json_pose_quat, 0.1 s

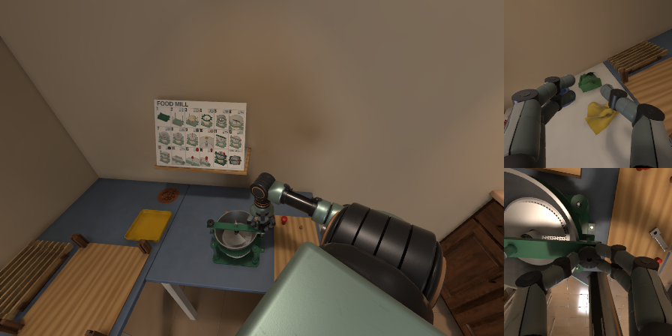R 379 -426 204, -1 0 -100, -73 -68 0, 19, tips 0 -19 144, 12 17 145, -12 18 145. L 508 367 364, 84 43 -34, 29 -87 -39, 32, tips 0 25 145, 12 -24 147, -12 -24 147. Base. Head -48 40. Camera 110 -64 896, 51 -57 -64, -75 -66 0
{"right": {"position": [0.379, -0.426, 0.204], "rotation": [0.000, 0.917, -0.399, -0.003], "gripper": 0.019, "thumb": [0.000, -0.019, 0.144], "index": [0.012, 0.017, 0.145], "middle": [-0.012, 0.018, 0.145]}, "left": {"position": [0.508, 0.367, 0.364], "rotation": [0.250, -0.818, -0.021, -0.518], "gripper": 0.032, "thumb": [0.000, 0.025, 0.145], "index": [0.012, -0.024, 0.147], "middle": [-0.012, -0.024, 0.147]}, "base": [0.000, 0.000, 0.000], "head": [-0.844, 0.698]}

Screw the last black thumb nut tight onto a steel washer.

{"right": {"rotation": [0.000, 0.895, -0.446, -0.004], "gripper": 0.004, "thumb": [0.000, 0.009, 0.130], "index": [0.012, -0.004, 0.136], "middle": [-0.012, -0.002, 0.137]}, "left": {"gripper": 0.033, "thumb": [0.000, 0.026, 0.145], "middle": [-0.012, -0.025, 0.147]}}
